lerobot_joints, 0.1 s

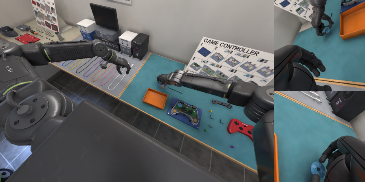R joints 85 13 -114 85 59 -32 43, 530 74 22, 0 0 -100, 64 77 0, 14, tips 14 20 90, 14 57 92, 5 36 58, -8 35 52, -18 34 47. L joints 92 86 -105 118 98 -43 -25, 430 304 122, 0 0 -100, -64 77 0, 25, tips 12 -20 105, 20 -58 105, 5 -58 105, -8 -34 55, -18 -33 50. Torso joints 760. Base. Head 29 59. Camera 114 35 565, 45 25 -86, 48 -88 0
{"right_j1.pos": 84.5, "right_j2.pos": 12.8, "right_j3.pos": -114.4, "right_j4.pos": 84.5, "right_j5.pos": 59.3, "right_j6.pos": -32.2, "right_j7.pos": 42.7, "right_grip.pos": 18, "right_thumb_x.pos": 14.1, "right_thumb_y.pos": 19.6, "right_thumb_z.pos": 90.4, "right_index_x.pos": 14.3, "right_index_y.pos": 56.6, "right_index_z.pos": 91.6, "right_middle_x.pos": 5.1, "right_middle_y.pos": 36.3, "right_middle_z.pos": 58.0, "right_ring_x.pos": -8.0, "right_ring_y.pos": 34.7, "right_ring_z.pos": 51.8, "right_little_x.pos": -17.7, "right_little_y.pos": 33.7, "right_little_z.pos": 47.0, "left_j1.pos": 91.9, "left_j2.pos": 86.0, "left_j3.pos": -105.4, "left_j4.pos": 118.2, "left_j5.pos": 98.4, "left_j6.pos": -43.0, "left_j7.pos": -24.9, "left_grip.pos": 31, "left_thumb_x.pos": 12.4, "left_thumb_y.pos": -20.1, "left_thumb_z.pos": 104.8, "left_index_x.pos": 19.9, "left_index_y.pos": -58.2, "left_index_z.pos": 105.2, "left_middle_x.pos": 4.8, "left_middle_y.pos": -58.0, "left_middle_z.pos": 105.2, "left_ring_x.pos": -8.2, "left_ring_y.pos": -33.7, "left_ring_z.pos": 55.2, "left_little_x.pos": -18.0, "left_little_y.pos": -32.8, "left_little_z.pos": 49.7, "t1.pos": 760.0, "forward.pos": 0.0, "left.pos": 0.0, "turn_left.pos": 0.0, "pan.pos": 28.8, "tilt.pos": 58.6}

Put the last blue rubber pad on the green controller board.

{"right_j1.pos": 90.2, "right_j2.pos": 19.9, "right_j3.pos": -115.5, "right_j4.pos": 93.4, "right_j5.pos": 65.0, "right_j6.pos": -31.2, "right_j7.pos": 36.2, "right_grip.pos": 14, "right_thumb_x.pos": 14.1, "right_thumb_y.pos": 21.6, "right_thumb_z.pos": 90.4, "right_index_x.pos": 14.3, "right_index_y.pos": 53.6, "right_index_z.pos": 90.6, "right_middle_x.pos": 5.1, "right_middle_y.pos": 36.3, "right_middle_z.pos": 57.9, "right_ring_x.pos": -8.0, "right_ring_y.pos": 34.9, "right_ring_z.pos": 51.4, "right_little_x.pos": -17.5, "right_little_y.pos": 33.8, "right_little_z.pos": 47.0, "left_j1.pos": 91.9, "left_j2.pos": 86.0, "left_j3.pos": -105.4, "left_j4.pos": 118.3, "left_j5.pos": 98.3, "left_j6.pos": -43.1, "left_j7.pos": -24.8, "left_grip.pos": 31, "left_thumb_x.pos": 12.3, "left_thumb_y.pos": -19.4, "left_thumb_z.pos": 104.8, "left_index_x.pos": 19.9, "left_index_y.pos": -58.1, "left_index_z.pos": 105.2, "left_middle_x.pos": 4.8, "left_middle_y.pos": -57.8, "left_middle_z.pos": 105.1, "left_ring_x.pos": -8.3, "left_ring_y.pos": -33.6, "left_ring_z.pos": 54.7, "left_little_x.pos": -17.9, "left_little_y.pos": -33.4, "left_little_z.pos": 49.1, "t1.pos": 759.5, "forward.pos": 0.0, "left.pos": 0.0, "turn_left.pos": 0.0, "pan.pos": 28.8, "tilt.pos": 58.6}
